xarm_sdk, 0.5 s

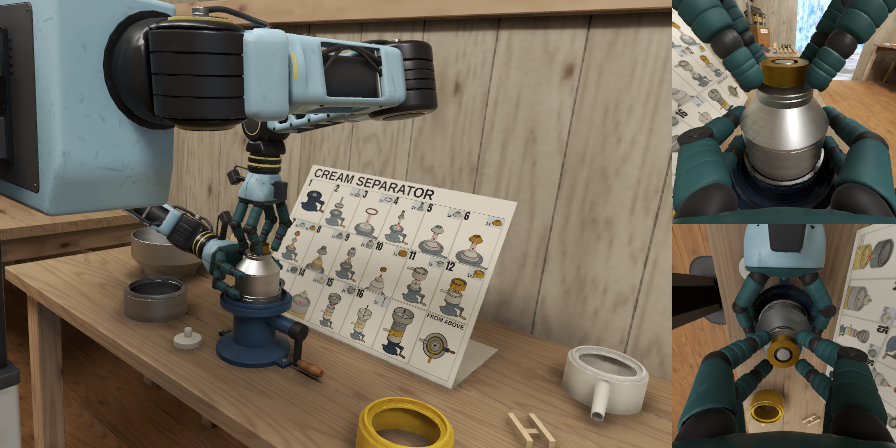R 388 -2 214, 0 0 -100, 100 2 0, 26, tips 19 -21 131, 19 21 131, -19 21 131, -19 -21 131. L 388 1 145, -1 -98 -18, -100 1 0, 74, tips 19 45 131, 19 -45 131, -19 -51 131, -19 51 131. Base. Camera -249 -660 473, 77 59 -22, 62 -78 9
right.set_servo_cartesian([388.5, -1.6, 214.4, -179.9, 0.0, 91.3])
right.set_gripper_position(195)
right.move_thumb(18.5, -21.1, 130.9)
right.move_index(18.6, 20.7, 131.1)
right.move_middle(-18.6, 20.7, 131.0)
right.move_ring(-18.6, -20.6, 130.9)
left.set_servo_cartesian([387.5, 0.8, 145.3, -180.0, -79.8, -90.3])
left.set_gripper_position(565)
left.move_thumb(18.9, 45.3, 131.1)
left.move_index(18.6, -45.1, 131.3)
left.move_middle(-18.6, -51.2, 131.0)
left.move_ring(-18.6, 50.8, 131.0)
base.move(0.0, 0.0, 0.0)

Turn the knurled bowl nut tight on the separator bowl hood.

right.set_servo_cartesian([388.4, -1.3, 214.3, -179.8, 0.0, 163.4])
right.set_gripper_position(194)
right.move_thumb(18.6, -21.3, 130.9)
right.move_index(18.6, 20.8, 131.2)
right.move_middle(-18.6, 20.8, 131.0)
right.move_ring(-18.6, -20.7, 130.9)
left.set_servo_cartesian([387.4, 1.3, 145.6, -181.1, -79.8, -89.2])
left.set_gripper_position(454)
left.move_thumb(18.9, 34.8, 131.1)
left.move_index(18.6, -27.4, 130.9)
left.move_middle(-18.6, -31.7, 131.4)
left.move_ring(-18.6, 32.0, 131.4)
base.move(0.0, -0.1, 0.0)
